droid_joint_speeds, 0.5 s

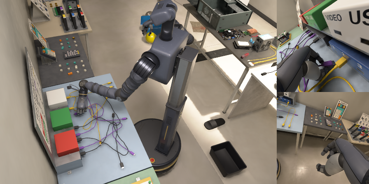R joints -16 50 40 121 84 -90 -12, 367 -398 294, -9 18 -98, 90 43 0, 16, tips 15 25 125, 15 69 126, 7 43 74, -10 40 66, -22 39 60. L joints 22 3 5 64 -46 -102 121, 477 413 16, 5 26 -96, 59 -79 -18, 0, tips 16 -38 124, 16 -58 125, 6 -44 69, -10 -41 62, -21 -40 56. Torso joints 821. Base. Camera -358 1142 1423, 30 -61 -74, -87 -49 5

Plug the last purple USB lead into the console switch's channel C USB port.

[0.00, 0.00, 0.00, 0.00, 0.00, 0.00, 0.00, 0.84, 0.000, 0.000, 0.000, 0.000, 0.000, 0.000, 0.000, 0.000, 0.000, 0.000, 0.000, 0.000, 0.000, 0.000, 0.000, 0.11, -0.01, -0.10, -0.27, -0.16, -0.06, 0.10, 0.96, -0.001, 0.010, 0.002, -0.002, -0.004, 0.002, 0.000, 0.000, 0.008, 0.000, 0.000, 0.007, 0.000, 0.002, 0.005, 0.000, 0.000, 0.000, 0.000]
